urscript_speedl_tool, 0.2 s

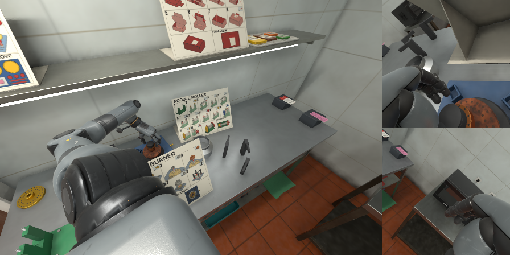R 567 182 -84, 0 100 0, 81 0 58, 96, tips 17 -13 122, 29 106 123, 6 107 125, -18 107 121. L -239 647 563, -1 100 0, -99 -1 16, 62, tips 17 -11 123, 28 -91 125, 6 -90 124, -13 -40 67. Base. Head 54 43. Camera 768, 0 68 73, 100 0 0

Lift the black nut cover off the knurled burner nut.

speedl(in_tool([0.000, 0.000, 0.000, 0.00, 0.00, 0.00]), a=5) # right
rq_move(0) # right
set_thumb([0.000, 0.000, 0.000]) # right
set_index([0.000, 0.000, 0.000]) # right
set_middle([0.000, 0.000, 0.000]) # right
set_ring([0.000, 0.000, 0.000]) # right
speedl(in_tool([0.000, 0.000, 0.000, 0.00, 0.00, 0.00]), a=5) # left
rq_move(108) # left
set_thumb([0.000, 0.000, 0.000]) # left
set_index([-0.001, 0.014, 0.000]) # left
set_middle([0.000, 0.015, 0.000]) # left
set_ring([0.000, 0.000, 0.000]) # left
set_base([0.000, 0.000, 0.00])
set_head([0.00, 0.00])
